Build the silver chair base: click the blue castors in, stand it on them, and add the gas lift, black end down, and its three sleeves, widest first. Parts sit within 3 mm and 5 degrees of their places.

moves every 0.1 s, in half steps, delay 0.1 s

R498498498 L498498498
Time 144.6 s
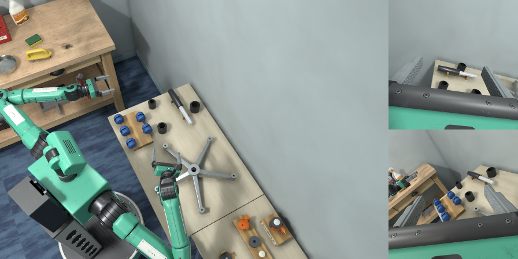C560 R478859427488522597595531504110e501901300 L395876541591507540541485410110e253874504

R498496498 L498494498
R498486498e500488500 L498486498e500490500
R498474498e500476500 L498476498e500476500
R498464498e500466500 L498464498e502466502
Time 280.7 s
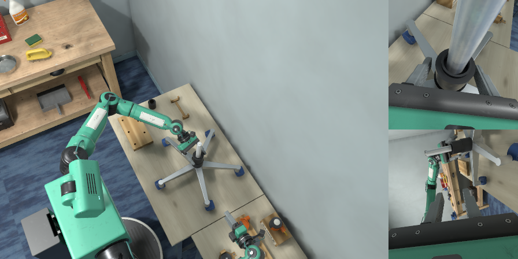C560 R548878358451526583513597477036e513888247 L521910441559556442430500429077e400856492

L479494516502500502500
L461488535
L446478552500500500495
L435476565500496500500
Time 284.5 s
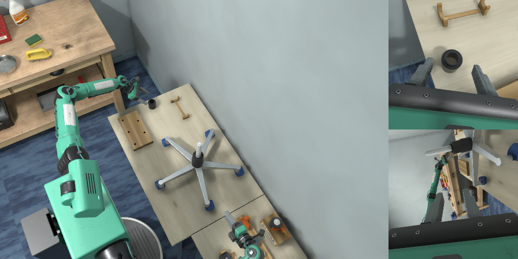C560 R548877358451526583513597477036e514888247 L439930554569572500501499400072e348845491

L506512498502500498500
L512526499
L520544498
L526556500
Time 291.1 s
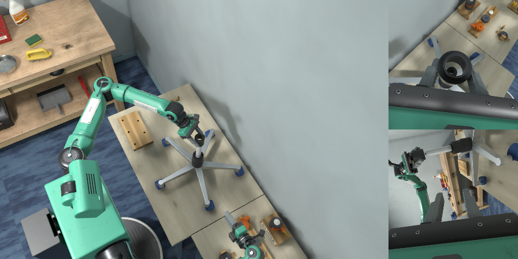C560 R549878358451526583513597477036e513888247 L521864443561572466451500413049e400830495

L498546498
L496538500
L496530500
L498524500
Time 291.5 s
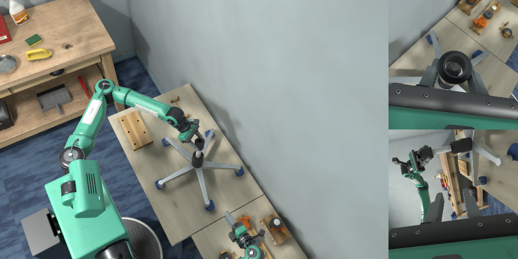C560 R548878358451526583513597477036e513888247 L521873442561572466451500413049e400834495

L498522500
L498518500
L498514498
hold
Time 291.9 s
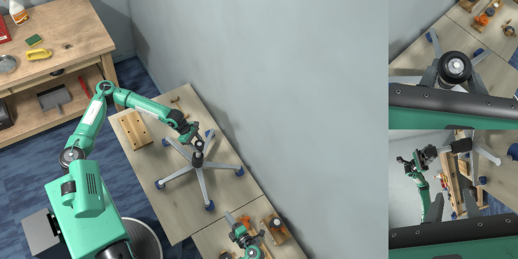C560 R548878358451526583513597477036e513888247 L521878443561572466451500413049e400837495

hold
hold
L498508500
L498520500
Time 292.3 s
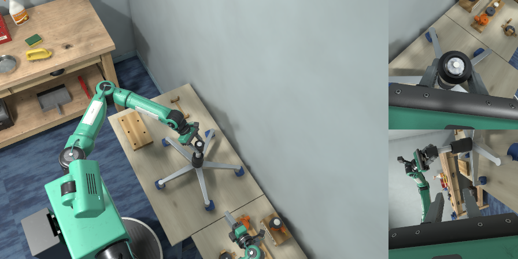C560 R548878358451526583513597477036e513888247 L521879442561572466451500413049e400837495

L496532500e504508498
L498538500
L498546500
L498550500
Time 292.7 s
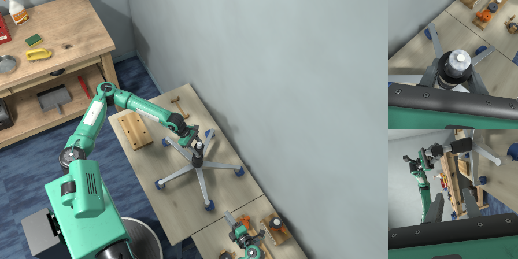C560 R548878358451526583513597477036e513888247 L521887442561572466451500413049e400839495

L498542500
L496530500
L496524498
L498518500
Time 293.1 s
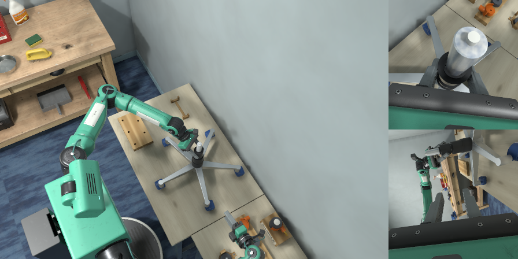C560 R549878358451526583513597477036e513888247 L521896442561572466451500413049e400843494

L498514500
L498510500
L496508498
hold
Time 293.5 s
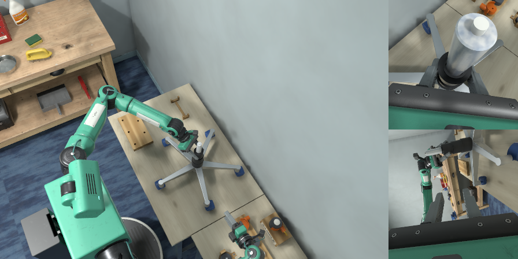C560 R548877358451526583513597478036e513888247 L521898442561572466451501413049e401845494

hold
L498500500500500500500
hold
hold
hold
L498498500
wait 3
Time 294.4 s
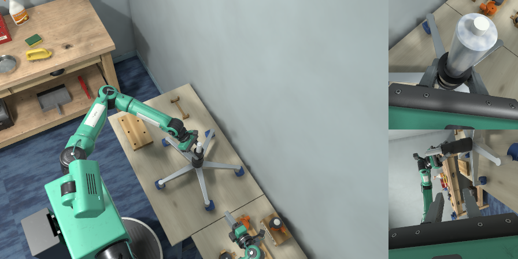C560 R548878358451526583513597477036e513888247 L521898442561572466451501413049e401845494

L498498500500500500519
hold
hold
hold
L494498500
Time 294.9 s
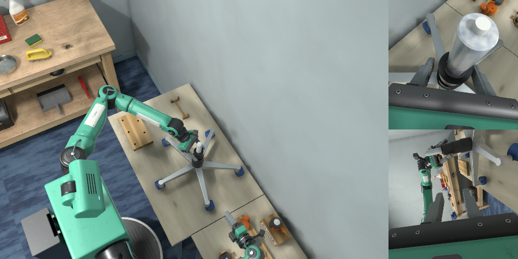C560 R548878358451526583513597477036e513888247 L521898443561572466451500413068e401845494

L486498505
L473494512
L450482524
L431470535
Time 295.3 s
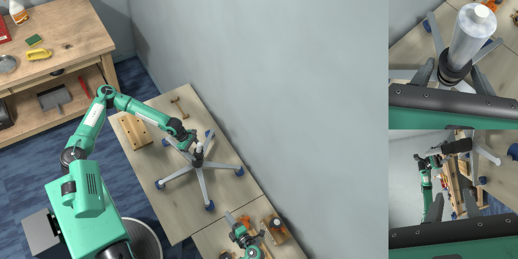C560 R549878358451526583513597478036e513888247 L518898444561572466451501413068e397845494

L422462542498500494500
L420460542495500490500
L420460542489500485500
L423460540488500479500
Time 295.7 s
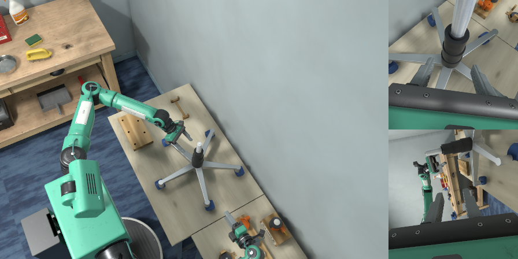C560 R548877358451526583513597478036e513888247 L502890453564569465451501413068e377841496

L427460538488500477500
L435464535487500481500
L454474524491500485500
L473484514495500490500
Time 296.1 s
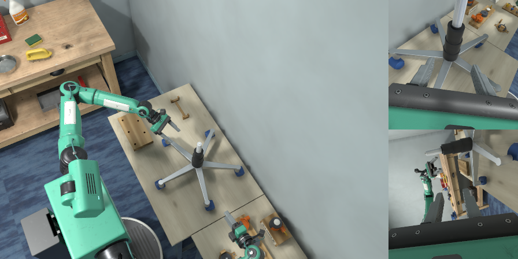C560 R548877358451526583513597477036e513888247 L486882461574554460452500413068e353839493

L488492505
hold
hold
hold
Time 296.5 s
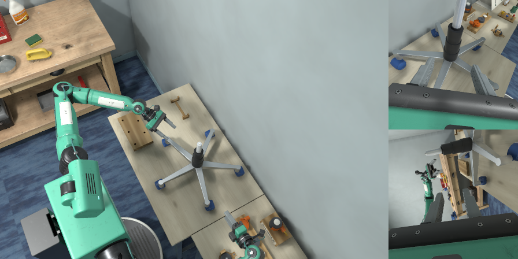C560 R548878358451526583513597477036e514888247 L483880464576550458452501412068e348838492

hold
hold
hold
hold
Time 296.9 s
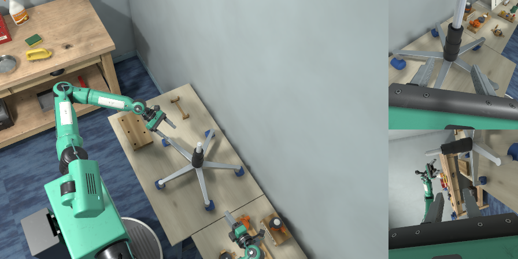C560 R548877358451526583513597477036e514888247 L483880464576550458452500412068e348838492

hold
hold
hold
hold
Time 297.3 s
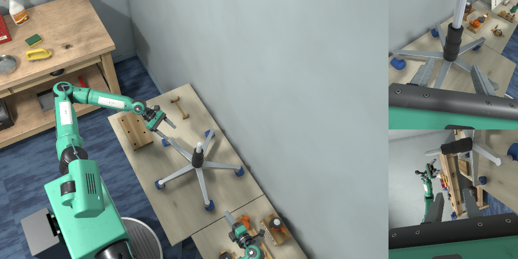C560 R548878358451526583513597477036e514888247 L483880464576550458452500412068e348838492

done
